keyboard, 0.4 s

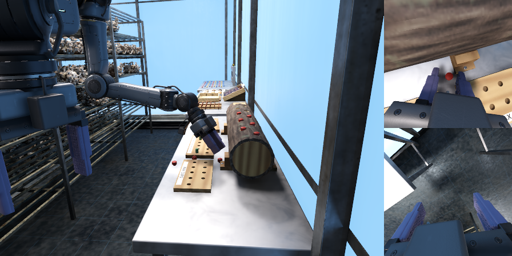R -194 149 292, 0 100 0, -50 0 -87, 94. L 85 327 861, 53 78 -32, -53 1 -85, 34. Base. Camera 381, -1 28 96, 100 4 0

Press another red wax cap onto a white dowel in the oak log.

L> d2 f8 s6 k1 e4 l1
